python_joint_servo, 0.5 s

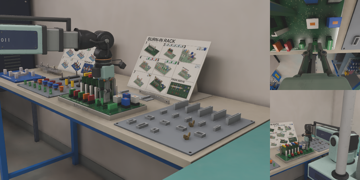R joints 16 87 37 37 0 -86 -17, 566 -151 59, 2 0 -100, 0 -100 0, 14. Torso joints 679. Base. Camera -149 -1077 390, 67 70 -25, 73 -69 0
arm.servo_j([0.287, 1.521, 0.037, 0.037, 0.006, -1.506, -0.288])
arm.gripper.move(0.014)
torso.move(0.679)
base.move(0.000, 0.000, 0.000)

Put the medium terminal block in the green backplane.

arm.servo_j([0.287, 1.502, 0.039, 0.039, 0.002, -1.499, -0.293])
arm.gripper.move(0.000)
